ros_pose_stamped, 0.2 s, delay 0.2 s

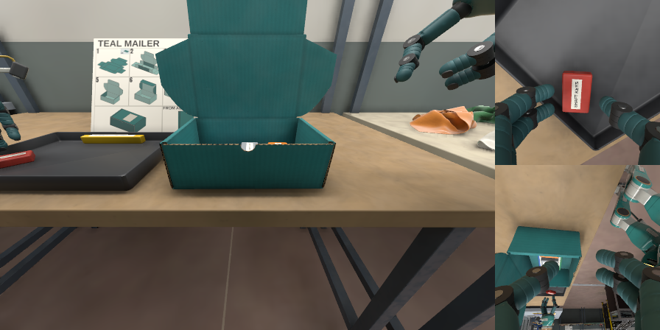R 443 -243 970, -13 56 -82, -98 -22 0, 40, tips 0 -29 146, 12 28 146, -12 28 147. L 499 481 858, 0 1 -100, -70 -72 -1, 49, tips 0 33 145, 12 -33 146, -12 -33 146. Base. Head 0 28. Camera 190 0 963, 88 0 -47, 0 -100 0
right_pose: {position: {x: 0.4431, y: -0.2431, z: 0.9705}, orientation: {x: -0.743, y: 0.597, z: 0.236, w: 0.189}}
right_gripper: {position: 0.0400}
right_thumb: {thumb_x: 0.0000, thumb_y: -0.0291, thumb_z: 0.1456}
right_index: {index_x: 0.0115, index_y: 0.0279, index_z: 0.1462}
right_middle: {middle_x: -0.0115, middle_y: 0.0279, middle_z: 0.1465}
left_pose: {position: {x: 0.4990, y: 0.4814, z: 0.8580}, orientation: {x: -0.927, y: 0.375, z: 0.000, w: 0.006}}
left_gripper: {position: 0.0485}
left_thumb: {thumb_x: 0.0000, thumb_y: 0.0326, thumb_z: 0.1451}
left_index: {index_x: 0.0115, index_y: -0.0329, index_z: 0.1464}
left_middle: {middle_x: -0.0115, middle_y: -0.0331, middle_z: 0.1462}
base: {forward: 0.0000, left: 0.0000, turn_left: 0.000}
head: {pan: 0.000, tilt: 0.490}

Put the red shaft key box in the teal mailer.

right_pose: {position: {x: 0.4432, y: -0.2432, z: 0.9704}, orientation: {x: -0.743, y: 0.597, z: 0.236, w: 0.189}}
right_gripper: {position: 0.0404}
right_thumb: {thumb_x: 0.0000, thumb_y: -0.0297, thumb_z: 0.1453}
right_index: {index_x: 0.0115, index_y: 0.0280, index_z: 0.1461}
right_middle: {middle_x: -0.0115, middle_y: 0.0289, middle_z: 0.1463}
left_pose: {position: {x: 0.4941, y: 0.4785, z: 0.8270}, orientation: {x: -0.926, y: 0.376, z: 0.000, w: 0.006}}
left_gripper: {position: 0.0471}
left_thumb: {thumb_x: 0.0000, thumb_y: 0.0326, thumb_z: 0.1461}
left_index: {index_x: 0.0115, index_y: -0.0319, index_z: 0.1464}
left_middle: {middle_x: -0.0115, middle_y: -0.0321, middle_z: 0.1462}
base: {forward: -0.0001, left: -0.0002, turn_left: 0.000}
